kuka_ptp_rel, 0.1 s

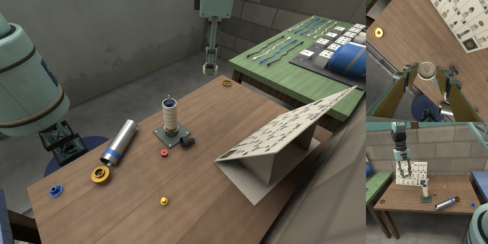R joints 45 43 105 1 30 7, 577 -541 275, 3 -1 -100, -79 -61 -1, 51. Torso joints 253. Camera 136 -888 584, 44 50 -74, 75 -67 0

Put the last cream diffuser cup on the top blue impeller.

PTP_REL {A1 1.07, A2 -1.19, A3 2.57, A4 -0.03, A5 -1.41, A6 -1.05}
GRIP(42.4)
